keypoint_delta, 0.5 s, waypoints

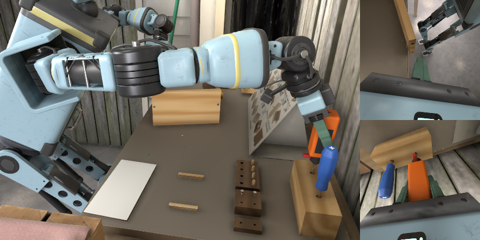R 325 350 592, 48 87 -11, 25 -2 97, 42. L -125 425 1335, -24 80 -55, -92 0 40, 0. Base. Camera 551, 0 46 89, 100 0 0

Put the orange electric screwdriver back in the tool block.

R499510501504498506499499487 L504499499500503504499502502 B500500500
